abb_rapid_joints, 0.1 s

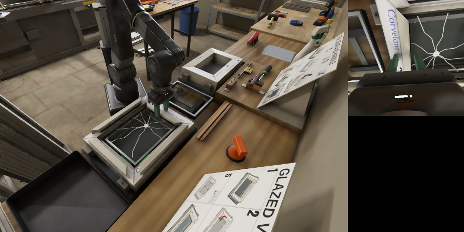R joints -23 19 94 0 67 -6, 455 98 938, 0 0 -100, 49 -87 0, 42. Torso joints 344. Base. Camera 956 -68 1458, -63 28 -72, 38 93 4
MoveAbsJ [-23.1,18.6,94.3,0.1,67.2,-6.4], vmax, fine, tool0;
g_MoveTo 42.3;
Set_torso [343.9];
Set_base [0.0,0.0,0.0];

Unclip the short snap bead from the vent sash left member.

MoveAbsJ [-23.1,18.7,94.2,0.1,67.2,-6.4], vmax, fine, tool0;
g_MoveTo 2.3;
Set_base [0.1,0.0,0.0];
